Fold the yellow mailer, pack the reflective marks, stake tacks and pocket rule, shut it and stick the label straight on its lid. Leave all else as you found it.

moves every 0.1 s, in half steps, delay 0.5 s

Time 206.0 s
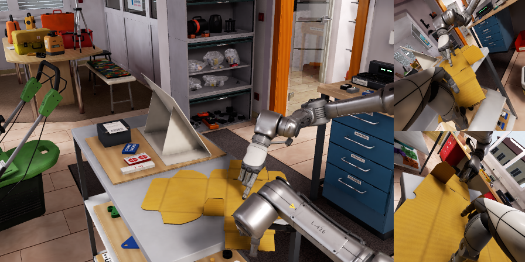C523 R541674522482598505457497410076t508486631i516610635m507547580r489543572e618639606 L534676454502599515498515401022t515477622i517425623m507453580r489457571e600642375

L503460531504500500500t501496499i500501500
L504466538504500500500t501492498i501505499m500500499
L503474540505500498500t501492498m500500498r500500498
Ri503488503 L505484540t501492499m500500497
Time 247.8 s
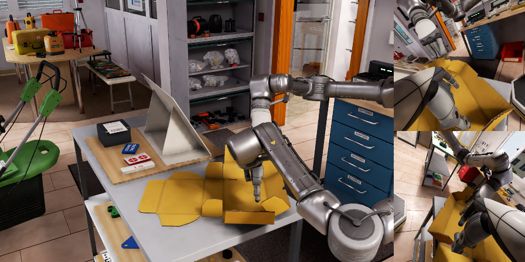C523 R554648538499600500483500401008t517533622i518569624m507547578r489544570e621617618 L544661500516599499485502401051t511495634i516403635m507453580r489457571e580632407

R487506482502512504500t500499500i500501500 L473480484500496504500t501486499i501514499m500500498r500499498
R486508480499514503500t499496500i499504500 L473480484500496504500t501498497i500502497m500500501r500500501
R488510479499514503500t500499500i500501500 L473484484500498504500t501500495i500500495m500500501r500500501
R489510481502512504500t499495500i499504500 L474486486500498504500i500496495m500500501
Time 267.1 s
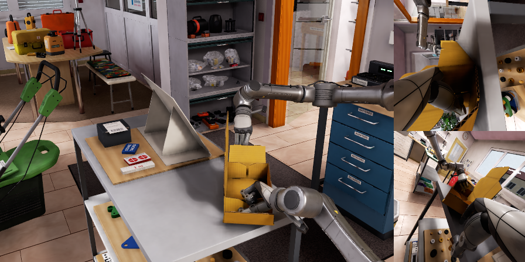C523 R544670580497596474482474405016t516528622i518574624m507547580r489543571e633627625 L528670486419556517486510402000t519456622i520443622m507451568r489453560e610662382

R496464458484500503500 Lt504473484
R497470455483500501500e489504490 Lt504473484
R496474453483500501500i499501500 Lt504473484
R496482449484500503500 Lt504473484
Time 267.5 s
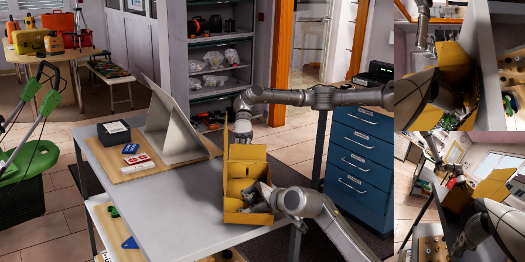C523 R543669567497595470482470406016t516528622i518574624m507547580r489543571e632630623 L528670486419556518485510402000t519456622i520442623m507451568r489453560e610662382

R497490446486500502500 Lt504473484
R496496453487500501500 Lt504473484
R498500468491500500500i499502500 Lt504473484i505522485
R499502478494500501500 Lt504473484
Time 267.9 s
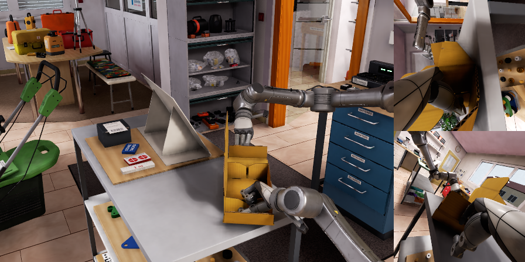C523 R542662558496591459482458411016t516528622i518573624m507547580r489543571e630631621 L528670486419556517486510402000t519456622i520442623m507451568r489453560e610662382

R500502485495500502500 Lt504473484
R501504482495500502500 Lt504473484
R500506476494500501500i499504502 Lt504473484
R499508470497500499500t500502500i499501503 Lt504473484
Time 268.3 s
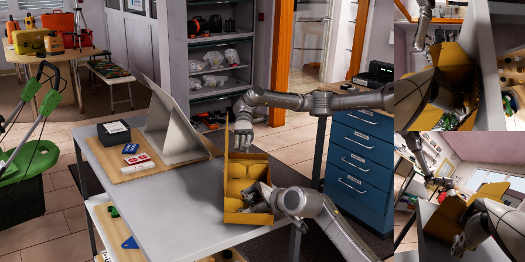C523 R541660548495586450483449415016t516528622i518573623m507547580r489543571e628635618 L528670486419556517486510402000t519456622i520442623m507451568r489453560e610662382

R497510469504500498500t500505499i499502503m500500499 Lt504473484
R497516469514500498500t501510498i500499502m500500497r500500497 Lt504473484
R496522473530500497500t501514496i500496501m500500496 Lt504473483
R499520483538500496500t500506499i500498501r500500497e472456497 Lt504473483
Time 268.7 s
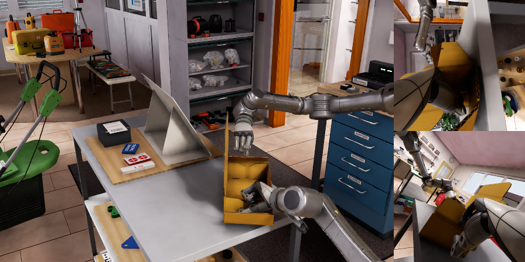C523 R540660545494584446483446418014t516528622i518569621m507547580r489543571e628637617 L528670486419556517486510402000t519456622i520442623m507451568r489453560e610662382

R499518487540500495500t500498502i499504504m499500502r500500503 Lt504473484
R501520488540500495500t500502501i500501502r500500502 Lt504473484
R501518493538500496500i500498500m500500501r500500501 Lt504473484
R504514498534500498500t500504499r500500498 Lt504473484
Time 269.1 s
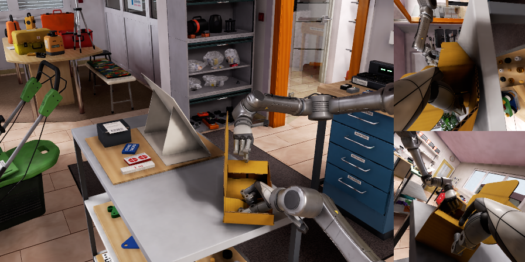C523 R540661540495587450482450415008t517533621i519567620m507547578r489543569e626638615 L528670486419556517486510402000t519456622i520442623m507451568r489453560e610662382

R505514502527500496500t500504499i500495498 Lt504473484
R505514502521500497500t500504500i501496499m500500501 Lt504473484
R505512502513500499500t500505500i501496499m500500501r500501499 Lt504473484
R505512502508498499500t500505499i501495499 Lt504473484
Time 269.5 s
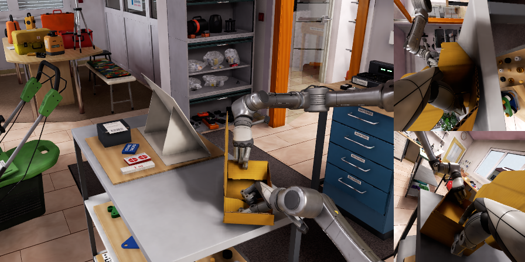C523 R539665539498597476481476405010t517532622i518569623m506546577r489543570e621628614 L528670485419556517486510402000t519456622i520442623m507451568r489453560e610662382

Rt500507498i501494498m500500501r500501499 Lt504473484
R504512500505500498500t500507499i501494498r500500499 Lt504473484
Rt500508498i501493497m500500501 Lt504473484
R504510500504500498500t500509498i501493497r500500499 Lt504473484
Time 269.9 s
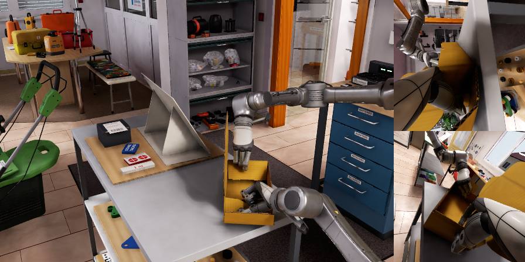C523 R539666540499600493481493402006t517534621i519566622m507547574r489543568e617623613 L528670485419556517486510402000t519456622i520442623m507451568r489453560e610662382

Rt500510498i501492497r500500499 Lt504473484
Rt500510498m500499501 Lt504473484
Rt500511497i501492496r500500499 Lt504473484
Rt501512497i502491496 Lt504473484
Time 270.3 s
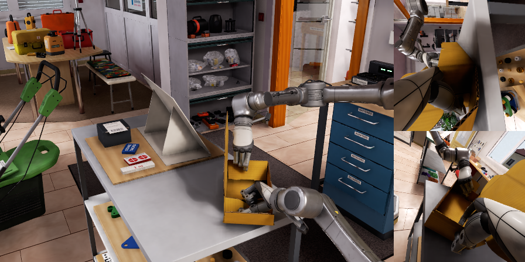C523 R539666540500600497481497402004t517535621i519564622m507547573r489544567e616622612 L528670485419556517486510402000t519456622i520442623m507451568r489453560e610662382

Rt501513496i502490495 Lt502485493i503512493
Rt501513496m500499500r500500499 L502506499t500501500i500501500
Rt501514496i502489495 L502504499i499500500
Rt501515496i502489494r500501499 L503504501t500501500i495499500
Rt501515496i502488494 L500502500
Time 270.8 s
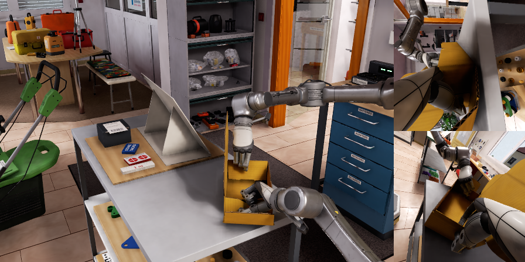C523 R539666540500600498482498402004t517536621i519563622m507548573r489544566e615621612 L528670486419556518486510402000t519456622i520442623m507451568r489453560e610662382

Rt501516495i502487493m500500499r500501499 L500500500
Rt501516495 L502498499t500502499i499497499
Rt501517494i503486492 L502496499t499507499i499492499m500501503r500501503
Rt501518494i503485491r500500499 L502484499t499504500i499496500
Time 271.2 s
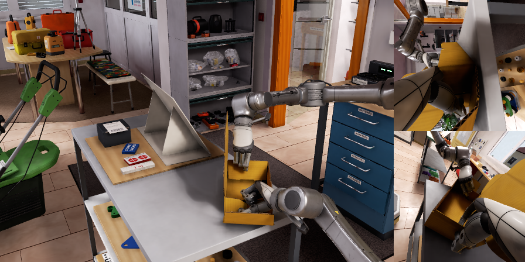C523 R539666540500600498482498402003t517536621i519563622m507547572r489544565e615621612 L528670486419556518486510402000t518458622i520441623m507451568r489453560e610662382

Rt501518494i503484491 L503464501t499505501i499495501m500501505r500502504
R504508500t501519494 L505448502t499503501m499500506r500502505
Rt502519493i504483490m500500499 L506442504t499506500i499494500m499500507r500501505
Rt502520493r500500499 L509452509500496496500t500503500i500497500m500500502r500501505
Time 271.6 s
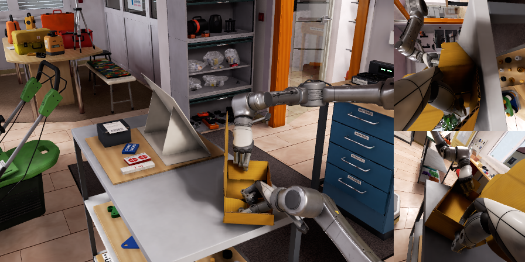C523 R539666540500600498482498402003t517536621i519563622m507548571r489545564e616621612 L528670486419555518485510402000t518459622i519440623m507451568r489453560e610662382

R504508500t502521493i504482489 L515468519499490487500t499505500i499495500m500500502r500501504
Rt502521493i504481489 L520480528499486483500t500502500i500498500m500500502
Rt501522492i504480488m500501499 L520482530500484480500t499505500i499495500m500500504
Rt502522492r500501499 L520484528500484480500t500503500i500498500m500500502r500500501
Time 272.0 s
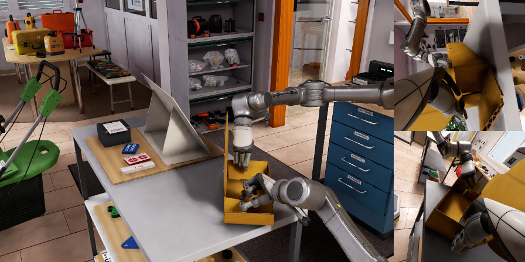C523 R539666541500600498482498402002t517537621i519563622m507548571r489545563e616621612 L529662486418554517486509402006t517465622i518433623m507453574r489456566e608660381

Rt502523491i504479486 L520484528500484480500t499506500i499495500m500500502
Rt502523491i504478486m500500499 L520484528500484480500t500503500i500498500
Rt502523491i504477485 L520482528500486480500t499505500i499495500
Rt502524490 L520484528500486480500t500502500i500498500
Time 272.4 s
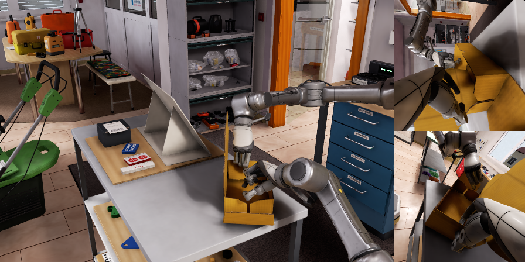C523 R539666541500600498482498402002t518537621i519563622m507548570r489545562e616621612 L532656490422562511494510401013t516469622i518428623m507453578r489457571e603658386

Rt502525490i505477484m500500499r500500499 L519484527498484481500t499505500i499495500
Rt502525490 L519484527498484481500t500502500i500498500
Rt502525490 L520484528500484480500t499505501i499495501
Rt502525490 L519484527500484480500t500502500i500498500
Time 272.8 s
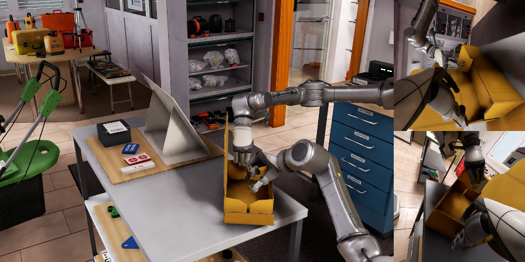C523 R539666541500600498481498402002t518538621i520563622m507549569r489546561e616621612 L536653496431573502507510401020t516475622i517424623m507453580r489457571e597657396

Rt502525490 L519484527500484480500t499505503i500495503
Rt502525490 L519484527500484480500t500502501i500499501
Rt502525490 L519486527500484480500t499505504i500496504
Rt502525490 L519488527500486480500t499503502
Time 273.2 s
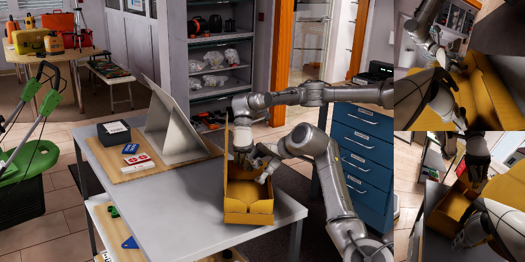C523 R539666541500600498482498402002t518537621i519563622m507548568r489546561e616621612 L540650502443582495520507402026t515478622i517420624m507453580r489457571e591655406

Rt502525490 L521488526499486483500t498507505i500494505
Rt502525490 L520490524498484481500t500502502i500498502
Rt502525491 L520492524500484480500t499506504i500496504
Rt502525491 L522494525500484480500t500499500i500499501
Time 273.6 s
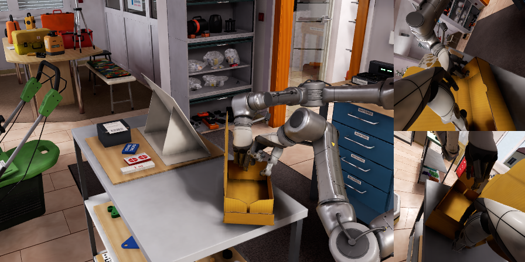C523 R539666541500600498482498402002t518537621i519563622m507548568r489546560e616621612 L544648507456589488532503405032t514483624i516416626m507453580r489457571e587652417

Rt502525491i505476484 L522496525501484482500t499504504i500496504e489478529
Rt502525490 L522498525501486482500t500501501i500499501e483466516
Rt502524490i505476483 L521500521500486480500t499503503i500496503e483464512
Rt502524490 L521500521500484480500t499502502i500499502e484464514
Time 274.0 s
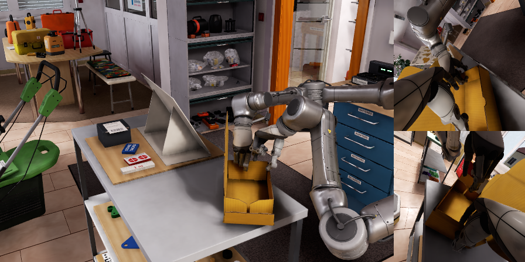C523 R539666541500600498482498402002t518537621i519563622m507548568r489546560e616621612 L549646513471594483543497410040t513488629i516410630m507453580r489457571e584649428

Rt502524490 L523500522500484480500t499505502i500495502e486464513
Rt502524490 L523500522500484480500t499502501i500499501e486466513
Rt502524491 L523500522500484480500t499504500i500496500e488466512
Rt502524491 L522500523500484480500e489468509
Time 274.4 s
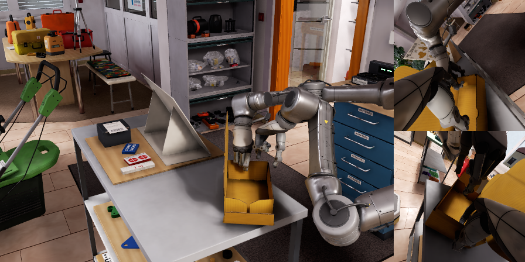C523 R539666541500600498482498402001t518538621i519563622m507548568r489546560e616621612 L554646519487597481552490415044t512491632i516407634m507453580r489457571e582644435

Rt502524491i505476483 L522500523502486481500t499506500i500495500e490468511
Rt502524491 L518500516502488486500t499508500i500493500e493476508
Rt502524491 L510498507501494493500t498510500i500490500
Rt502524491 Lt498510499i500491498
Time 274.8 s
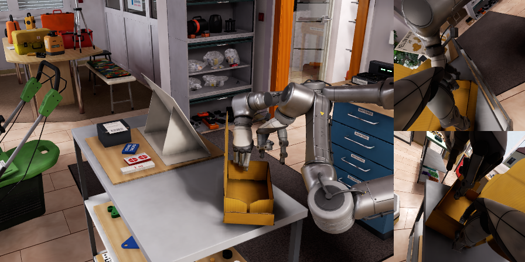C523 R539666541500600498481498402001t518538621i520563622m507548568r489546560e616621612 L559646524503598479560481422050t511495634i516403636m507453580r489457571e579637438

Rt502524491 L501498497
Rt502524491 L501500497500500500500
Rt502524491 L500506496e498496495
Rt502524491 L501516493e494488483
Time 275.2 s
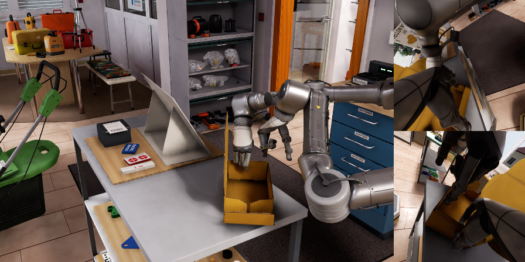C523 R539666541500600498481498402001t518538621i519563622m507548568r489546560e616621612 L564647528517597480564474428062t510502634i516396636m507453580r489457571e577630440

Rt502524491 L501522493e495490480
Rt501524491 L502524495e500502487
Rt502524491 L502520495
Rt502524491 L501516497
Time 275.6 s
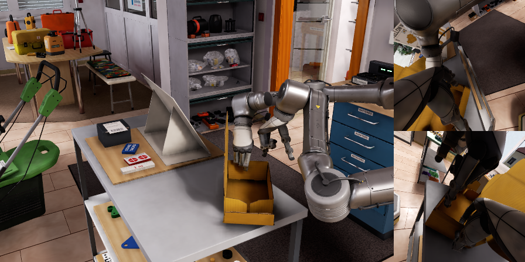C523 R539666541500600498481498402001t518538621i519563622m507548568r489546560e616621612 L564647529517597480564474428071t509510633i516393636m507453580r489457571e577630440

Rt501524491i505476482 L501514497i500495498
Rt502524491 L500520496i501493498
Rt501524491 L499524494i501492497
R503510497t501523490 L501530493i501490497
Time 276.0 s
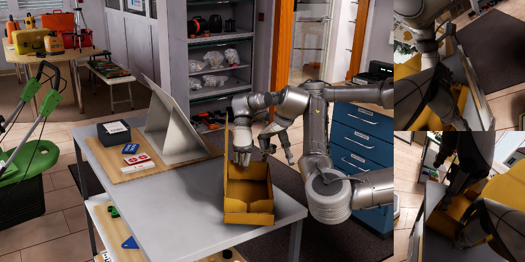C523 R539666541500600498482498402001t518538621i519563622m507548568r489546560e616621612 L564652528517597480564474428071t509510633i516393636m507453580r489457571e576628437

R503514497t502523490 L500534496i501490497
R504516498t502524491 L500538496i501489496
R504518498t502524491 L498544495i502488496
R503520497t502524492 L498546495i502488496
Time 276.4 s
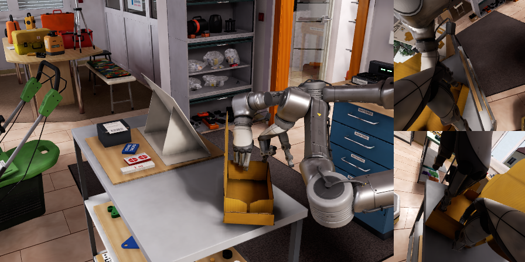C523 R539666541500600498481498402001t518538621i520563622m507548568r489546560e616621612 L564652528515597483565477427071t509510633i516394636m507453580r489457571e576630436

R505522496t502525489i504479486 L497546497i502487495
Rt502525489i504479487 L497546497i502486495
Rt502525489
Rt502525489 L495544498i502485494
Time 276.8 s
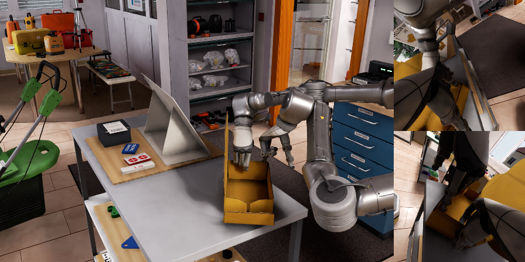C523 R539666541499600498481498402001t518538620i520562621m507548568r489546560e616621612 L564653527513598486565481426072t509510633i516392636m507453580r489457571e577632434

Rt502525490 Li503484494
Rt502526490
R505520496t502526490 Li502484493
R504518494501500497500t502526490 L495530498
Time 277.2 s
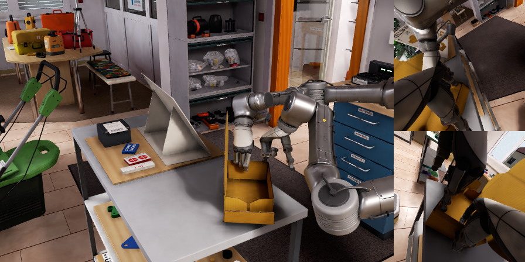C523 R539666541499600498481498402001t518537620i520561621m507548568r489546560e615622611 L564654527511599488565483426072t509510633i516392635m507453580r489457571e577633433

R506514493504500498500t502526490 L496504500i500485493
R506512493t502526490 L496476502
R506512495t502526490 L497454503
R507512497502500499500t502526490 L495450494494502496500t500497501i499499500
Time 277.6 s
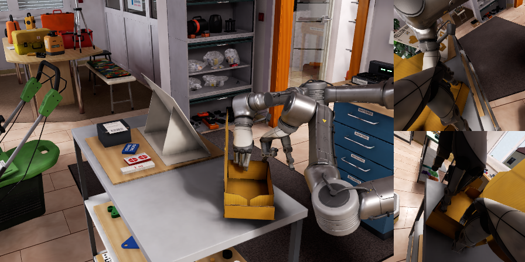C523 R539667541499600498481498402001t518536620i520560621m507548568r489546560e616622611 L564654527511599488565484426073t509510633i518390635m507453580r489457571e577633432

Rt502526490 L485470472500508500500i499509504
R505512498t502525490 L473492455504512500500t501495501i499511504
Rt502525490 L468500449507514501500t500496501i500509503
Rt502525490 L467502451510514502500t501483502i500518504m500500498r500500498
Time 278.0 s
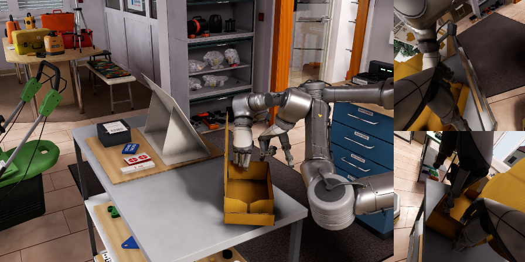C523 R539667541500600499481499402001t518537620i520561621m507548568r489546560e615621612 L563651527516597483565477427078t509510633i518380631m507453580r489457571e576631434

Rt502525490 L467502451510514502500t500499500i499506501m500501500r499500500
Rt502525490 L467502451508514503500t500500499i499504500m500501500r500500501
Rt502525490 L468500453508512503500t500504498i500498498m500500501r500500501
Rt502525490 L469502452508512503500i500501499
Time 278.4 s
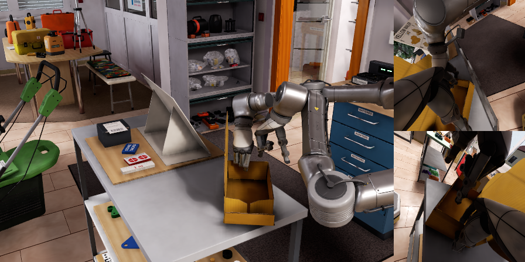C523 R539667541499600500481500402001t518537620i520561621m507549568r489546560e616621612 L559646522515597483560478423069t509506634i517388634m507453580r489457571e575627431

Rt502525490 L470502450508514503500t500497500i500503500
Rt502525490 L470502450508514503500t501496500i500505500
Rt502525490 L475502450508512503500t501495500
Rt502525490 L478502446508512503500i500504500
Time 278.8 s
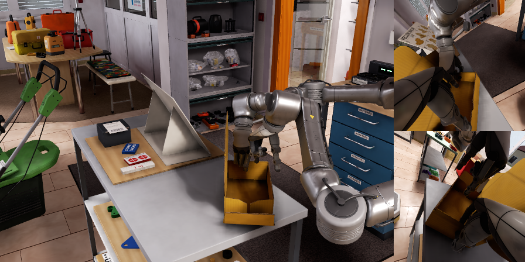C523 R539667541499600500481499402001t518537620i520561621m507549568r489546560e616621612 L552646512511599488552484416060t510502635i516397636m507454580r489457571e576629420

Rt502525490 L480502446507512501500t501496500i500503500
Rt502525490 L481502445507514501500t501495499i500505498
Rt502525490 L484502446510514502500t501495498i500504497
Rt502525490 L485504443510512502500t501495496i500505495
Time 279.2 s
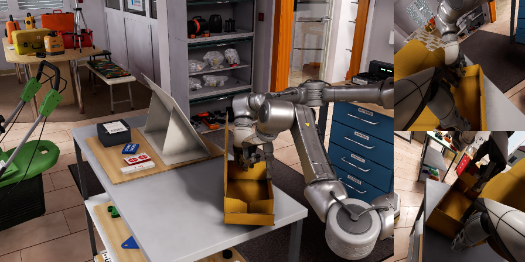C523 R539667541499600500481499402001t518537620i520561621m507549568r489546560e616621612 L545647502508599493543490410055t511498634i516402635m507453580r489457571e579631409

Rt502525490 L483504444508512503500t500492499i500506500m500500499
Rt502525490 L484502446508514503500t501484498i501516498m500500497r500500497
Rt502525490 L486504445508514503500t500499497i500501497m500500501r501500500
Rt502525490 L488506444507512501500t500501495i500498495m500500501r500500501
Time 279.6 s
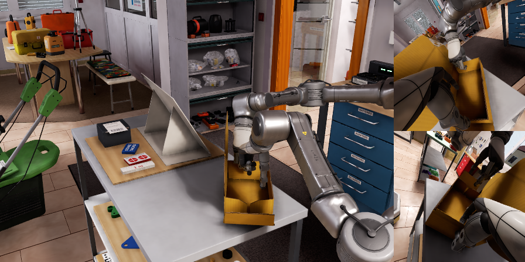C523 R539667541499600500481499402001t518537620i520561621m507549568r489546560e616621612 L540647491506600498534496406046t512492633i516407634m507453580r489457571e582632399

Rt502525490 L490508443507512501500i499495495
Rt502525490 L490508443508514503500t501500495i500502495
Rt502525490 L490508443508514503500t501498496i500504496
Rt502525490 L490508445508514503500i501504498
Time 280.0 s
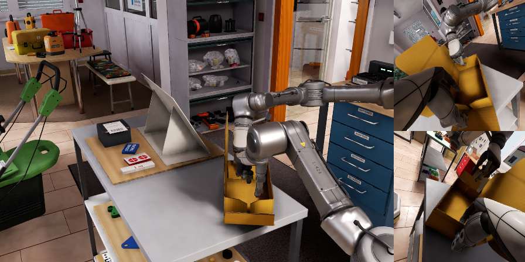C523 R539667541499600500481499402001t518537620i520561621m507549568r489546560e616621612 L537648480504600505525504403028t514480631i517419632m507453578r489457570e587634390

Rt502525490 L490510445507512501500t500498498i500504499
Rt502525490 L490510445507512501500t501495499i500504500
Rt502525490 L490510443508514503500t500497499i500504500
Rt502525490 L490510443508514503500t501494500i501505500
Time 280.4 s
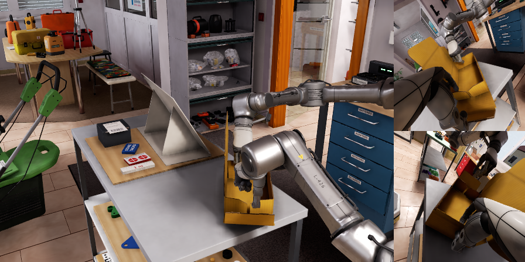C523 R539667541499600500481500402001t518537620i520561621m507549568r489546560e616621612 L534650468503599510515510402033t514484625i516417625m507453580r489457572e591635382

Rt502525490 L490510445507512501500t500498500
Rt502525490 L494506457505510502500t500498500
Rt502525490 L497502479t501497500i500501500
Rt502525490 Lt501496500
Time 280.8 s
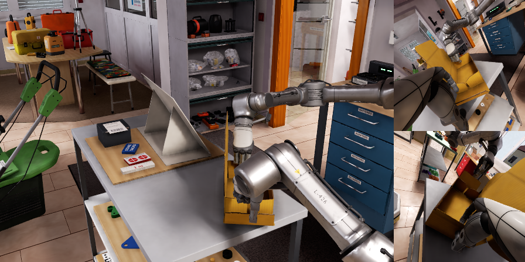C523 R539667541499600500481500402001t518537620i520561621m507549568r489546560e616621612 L532652456502599516506516401027t515480622i517421624m507453580r489457572e595636377

Rt502525490 Lt500498499i500503499r500500499
Rt502525490 L502498499t500493498i501508497m500500497r500500497
Rt502525490 L503516497502500499500t500499500i500501500m499500500r500500499
Rt502525490 L502546495504500498500t500495500i500503500m500500499r500500499
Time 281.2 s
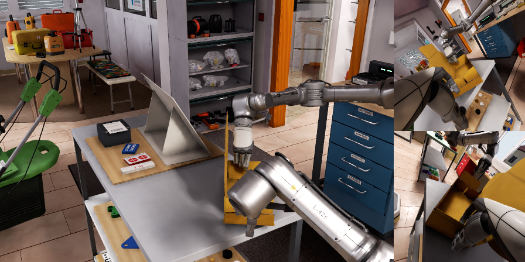C523 R539667541499600500481500402001t518537620i520561621m507549568r489546560e616621612 L530654446502598521497521402022t515477622i518426624m507453580r489457572e598636374

Rt502525490 L501568493506500499500t500501501i499495502m500500502r500500502
Rt502525490 L501572493506500499500
Rt502525490 L504556509504500500500
Rt502525490 L508528538i500499500
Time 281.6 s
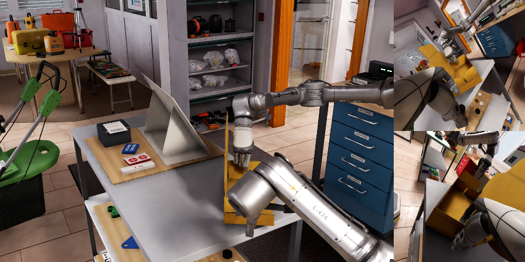C523 R539667541499600500481500402001t518537620i520561621m507549568r489546560e616621612 L530654446502598521497521402014t516472621i518430622m507453579r489456570e598636374

Rt502525490 L509506558503500501500t500501500
Rt502525490 L509500562506500499500
Rt502525490 L507490554511500499500
Rt502525490 L507474545513500499500
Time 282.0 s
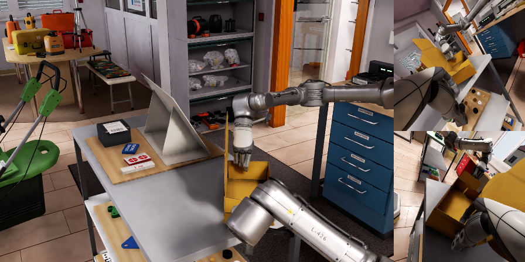C523 R539667541499600500481500402001t518537620i520561621m507549568r489546560e616621612 L530668445503597525497525403015t516471622i517426624m507453580r489457571e601643374

Rt502525490 L507466539514500498500
Rt502525490 L506466541517500499500
Rt502525490 L505472544517498499500
Rt502525490 L507476545517500499500
